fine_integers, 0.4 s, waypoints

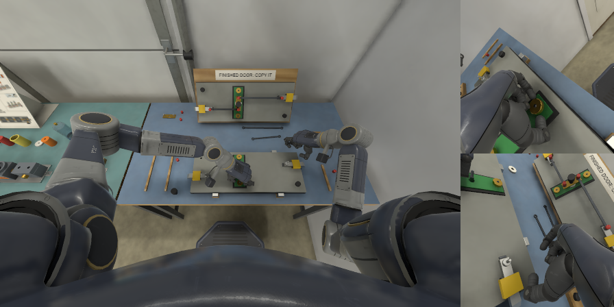R 442 -277 109, 0 0 -100, 71 70 0, 27, tips 16 18 107, 16 76 107, 7 44 74, -10 40 66, -21 39 59. L 326 -40 42, 0 1 -100, 28 96 1, 18, tips 17 -24 106, 17 -71 107, 7 -43 74, -10 -40 66, -22 -39 59. Base. Head 0 60. Camera 100 0 692, 50 0 -87, 0 -100 0
44159,-27719,10938,12072,28992,-52,2738,1635,1768,10660,1610,7644,10732,657,4368,7388,-1018,4028,6597,-2131,3941,5943,32556,-4045,4244,4474,31083,110,1845,1722,-2355,10614,1685,-7060,10719,652,-4340,7370,-987,-4001,6588,-2155,-3896,5929,0,0,0,8,10488

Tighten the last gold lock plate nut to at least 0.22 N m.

44176,-27757,10935,12068,28992,-63,2719,1549,1736,10577,1572,7648,10726,658,4369,7399,-1021,4030,6613,-2099,3945,5944,32490,-4055,4204,-1540,31381,26,1867,1717,-2363,10613,1656,-7062,10711,652,-4347,7348,-996,-3998,6543,-2133,-3897,5903,21,14,-1,21,10468
